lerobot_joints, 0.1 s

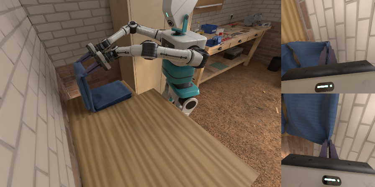R joints 111 31 -126 70 -133 14 -17, 804 -187 339, 90 26 -35, 33 10 94, 7. L joints 107 -3 -115 64 -136 72 10, 741 27 339, 90 26 -35, 34 10 94, 8. Torso joints 392. Base. Camera 560 837 743, -18 -76 -63, -96 26 -5
{"right_j1.pos": 110.6, "right_j2.pos": 30.7, "right_j3.pos": -125.6, "right_j4.pos": 70.2, "right_j5.pos": -133.3, "right_j6.pos": 14.1, "right_j7.pos": -16.6, "right_grip.pos": 5, "left_j1.pos": 106.6, "left_j2.pos": -3.4, "left_j3.pos": -114.9, "left_j4.pos": 64.0, "left_j5.pos": -135.6, "left_j6.pos": 72.5, "left_j7.pos": 9.5, "left_grip.pos": 6, "t1.pos": 392.5, "forward.pos": 0.0, "left.pos": 0.0, "turn_left.pos": 0.0}

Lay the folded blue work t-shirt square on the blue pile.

{"right_j1.pos": 112.6, "right_j2.pos": 33.9, "right_j3.pos": -126.0, "right_j4.pos": 76.0, "right_j5.pos": -129.9, "right_j6.pos": 16.6, "right_j7.pos": -20.0, "right_grip.pos": 3, "left_j1.pos": 107.3, "left_j2.pos": -3.1, "left_j3.pos": -113.7, "left_j4.pos": 67.7, "left_j5.pos": -133.3, "left_j6.pos": 75.7, "left_j7.pos": 10.2, "left_grip.pos": 6, "t1.pos": 392.7, "forward.pos": 0.0, "left.pos": 0.2, "turn_left.pos": 0.0}
